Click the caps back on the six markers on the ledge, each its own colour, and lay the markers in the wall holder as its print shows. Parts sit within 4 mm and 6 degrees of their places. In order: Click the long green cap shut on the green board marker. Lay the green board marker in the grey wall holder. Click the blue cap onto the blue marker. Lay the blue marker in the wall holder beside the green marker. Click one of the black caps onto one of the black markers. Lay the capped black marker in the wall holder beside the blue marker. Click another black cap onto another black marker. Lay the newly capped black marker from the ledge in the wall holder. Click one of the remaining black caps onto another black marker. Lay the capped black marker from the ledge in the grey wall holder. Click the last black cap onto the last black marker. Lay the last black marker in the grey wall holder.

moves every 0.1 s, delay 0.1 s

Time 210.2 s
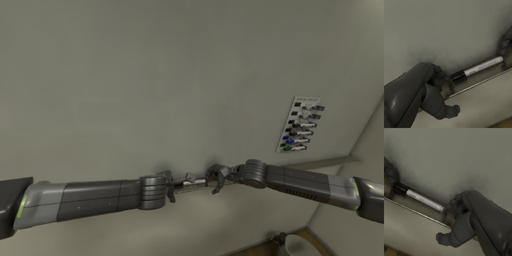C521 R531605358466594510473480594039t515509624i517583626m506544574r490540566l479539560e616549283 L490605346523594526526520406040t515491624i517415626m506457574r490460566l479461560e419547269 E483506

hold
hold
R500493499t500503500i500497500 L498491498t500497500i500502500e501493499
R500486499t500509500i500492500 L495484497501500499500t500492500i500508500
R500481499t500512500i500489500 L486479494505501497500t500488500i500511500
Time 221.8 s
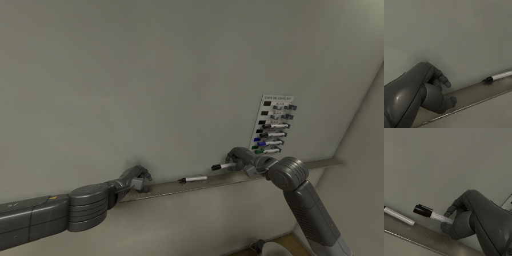C521 R549578359470582548481446582004t515533624i516559625m507544567r490542559l479541554e604608277 L468594342542579544525537410012t515473624i516434626m506457574r490460566l479461560e392552251 E483506

R541465501510501503500
R540464501510501503500
R539464501510501504500
R539463501511501504500
R538462502511501504500
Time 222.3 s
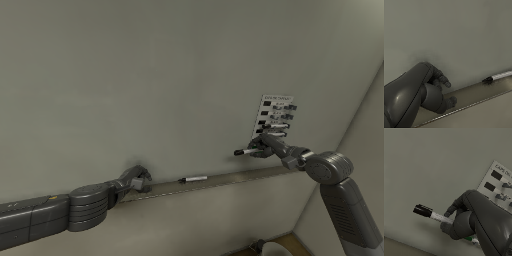C521 R569560361466571562486431571004t515533624i516559625m507544567r490542559l479541554e613604271 L468594342542579544525537410012t515473624i516434626m506457574r490460566l479461560e392552251 E483506

R537461503510501503500e504491503
R537461505510501503500
R536462506510501504500
R536462509511501504500
R537463512510501503500
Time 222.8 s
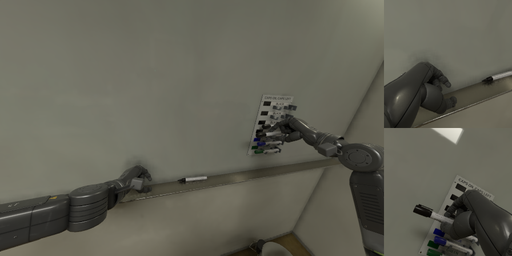C521 R588541364463557574491419558004t515533624i516559625m507544567r490542559l479541554e616599272 L468595342542579544525537410012t515473624i516434626m506457574r490460566l479461560e392552251 E483506

R536465517507501502500t501506498
R532471521t502508498i501494499
R527479523i501493498m500500499r500500499l500500499
R517488523t501509497i501491497m500500498r500500498
R504494523t501510497i502489496m500500497l500501498
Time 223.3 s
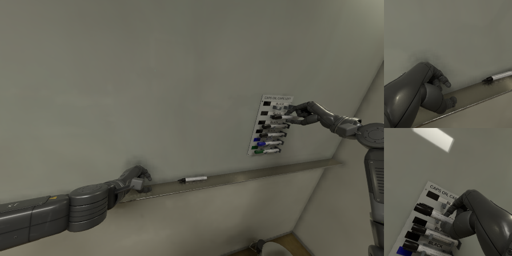C521 R605527375462550578494414551003t516534624i516559626m507544566r490542559l478541553e617586278 L468595342542579544525537411012t515473624i516434626m506457574r490460566l479461560e392552251 E483506

R496497522t501511496i502489496r500501498
R493500519t500509497i501491497
R494501514t500506499i500495499
R497504507t500504499m500500501l501500501
R499507502i501495499m500500502r500499501l501499501
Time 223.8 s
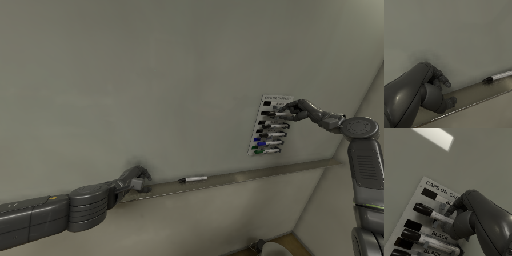C521 R604527385462550578494414551003t515533624i516559626m507544564r490543557l478542551e613581284 L468595342542579544525537410012t515473624i516434626m506457574r490460566l479461560e392552251 E483506

R500508499r500499502l501499502
R499506498m500500502
hold
hold
R499499498t501505499i501492498
hold
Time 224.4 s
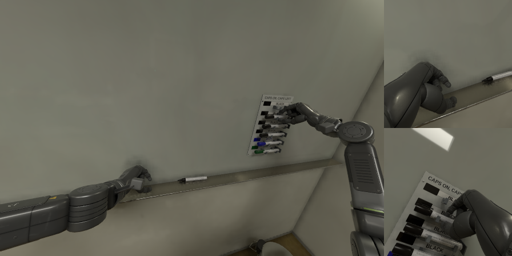C521 R604530385462549578494414551003t515534624i516560626m507544566r490542559l479541553e613584284 L468594342542579544525537410012t515473624i516434626m506457574r490460566l479461560e392552251 E483506

Ri501493498 L499499498t500501500i499499500
Rt500502500i500497499 L488496494t500506500i499493500
Rt500499500i500500499 L474492487t500512500i500488500
R500497496t500498500i500501500 L459490482t500516500i500484500e475492467
R501495493t500497500i500501500 L451491480499500500500
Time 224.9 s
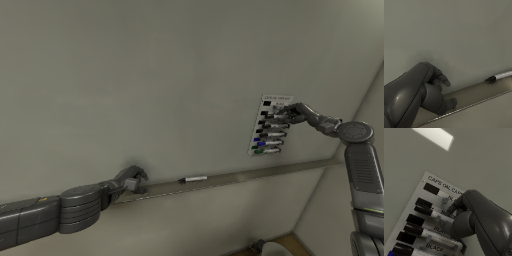C521 R604531385462549578494414551004t515534624i515561626m507544566r490542559l479541553e613584284 L463593340542579544525537411021t515478624i515428626m506457574r490460566l479461560e388552247 E483506

R504492489t500497500i500502500 L445492480
R506490485t500495500i500504500 L444494480t500503500
R505493478496497501500t500492500i499508499m500500502r500500502l500499502 L444496481e481494456
R501498473492493502500t500494500l500500503 L444498483499500499500
R491504470489490502500l500500503 L443498484
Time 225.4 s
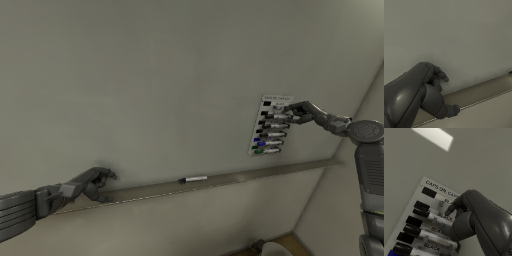C521 R606528379461551577494415553012t515528624i515566626m507544567r490542559l479540554e616583281 L437591331542580544525536410039t515491624i515416626m506457574r490460566l479461560e376549225 E483506

R480510470487490502500i500501500m499500502r500500502l500500503 L442500484
R472512474488490502500e506501494 L446501485499500500500e494495469
R469513480489491503500m500500502r500500502l500500502e501506497 L449502486e496498474
R468513485489491503500i500499500m500500502r500500502 L452502488e497506479
R467514487489491502500m500500502l500500501 L451504489e496518478
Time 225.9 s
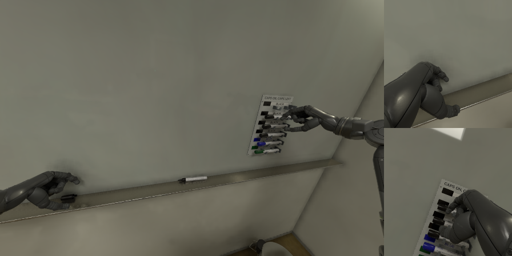C521 R596533366447562558487426567018t515524624i515570625m506544570r490542562l478540558e620584277 L410591324542580543526534410039t515491625i515416626m506457574r490460566l479461560e372547208 E483506

R467513489489491502500m500500502r500500502 L452505490e495524482
R469512491488491502500m500500502r500499501l501499501 L457507491499501500500
R473511494488491502500m500500502r500499501 L467506494
R475516494491494501500m500500502r500499501 L481503497
R474526494493497500500 L494501498500500500500
